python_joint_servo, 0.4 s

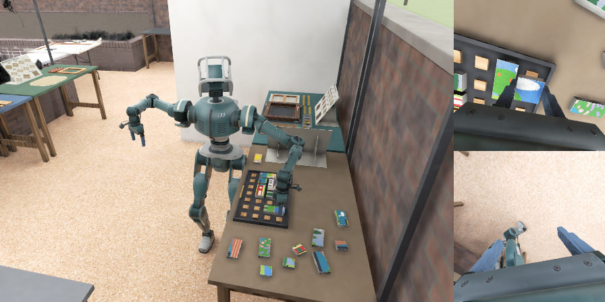R joints 90 122 -79 130 -82 99 -141, 198 -476 1044, -1 1 -100, -50 -87 0, 110. L joints 53 67 -57 81 77 -86 -74, 465 470 899, 1 -1 -100, 99 10 1, 49. Torso joints 427. Base. Camera 1744 532 1983, -83 -23 -50, -26 97 -1
right.servo_j([1.565, 2.126, -1.376, 2.268, -1.436, 1.722, -2.466])
right.gripper.move(0.110)
left.servo_j([0.930, 1.172, -0.996, 1.422, 1.349, -1.497, -1.284])
left.gripper.move(0.049)
torso.move(0.427)
base.move(0.000, 0.000, 0.000)

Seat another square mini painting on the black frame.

left.servo_j([0.905, 1.143, -1.008, 1.386, 1.330, -1.450, -1.350])
left.gripper.move(0.041)
